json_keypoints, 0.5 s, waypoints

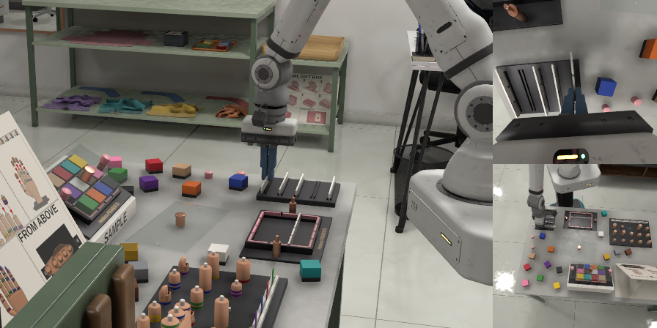R 413 -268 27, 0 0 -100, 93 -36 0, 2. Camera 744 1344 606, -16 -93 -32, -99 16 3
{"arm": {"points": [413.3, -267.7, 147.0, 402.9, -263.6, 27.1, 423.7, -271.5, 27.0]}}

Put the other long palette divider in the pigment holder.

{"arm": {"points": [424.3, -181.9, 180.5, 415.2, -177.4, 60.5, 434.0, -184.5, 60.5]}}
